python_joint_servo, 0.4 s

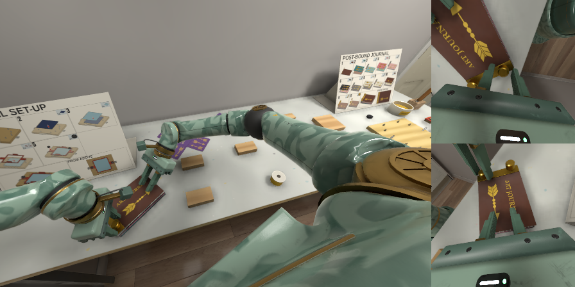R joints 72 23 -90 70 -72 65 -101, 480 7 42, -24 74 -63, 95 31 1, 30. L joints 98 31 -116 112 -122 78 -51, 403 124 47, 1 0 -100, -93 37 -1, 36. Torso joints 352. Base. Head -34 47. Camera 124 -45 538, 56 -38 -73, -57 -83 0
right.servo_j([1.264, 0.407, -1.577, 1.230, -1.255, 1.127, -1.756])
right.gripper.move(0.030)
left.servo_j([1.702, 0.536, -2.027, 1.955, -2.128, 1.365, -0.887])
left.gripper.move(0.036)
torso.move(0.352)
base.move(0.000, 0.000, 0.000)
head.move(-0.600, 0.823)

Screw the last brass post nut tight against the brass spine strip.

right.servo_j([1.258, 0.395, -1.592, 1.212, -1.268, 1.122, -1.754])
left.servo_j([1.733, 0.563, -1.971, 1.969, -2.098, 1.436, -0.720])
